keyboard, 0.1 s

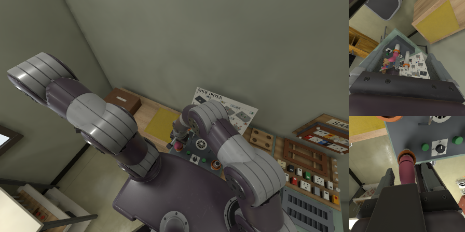R 31 793 303, 0 100 0, 89 0 -47, 65. L -294 639 308, 44 90 6, -14 1 99, 94. Base. Camera 991, 0 85 53, 100 0 0

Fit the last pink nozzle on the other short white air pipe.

R> d10 r18 s2
